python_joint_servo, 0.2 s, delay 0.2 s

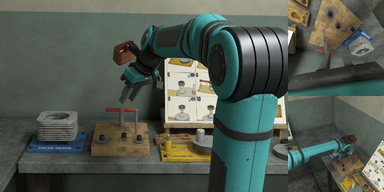R joints 12 -11 110 21 55 -42, 646 -53 1002, 49 20 -85, -37 93 1, 33. Camera -537 466 1354, 87 -42 -26, -43 -90 2
arm.servo_j([0.205, -0.185, 1.912, 0.372, 0.967, -0.730])
arm.gripper.move(0.033)

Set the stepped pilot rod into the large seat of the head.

arm.servo_j([0.257, -0.206, 1.958, 0.305, 0.898, -0.593])
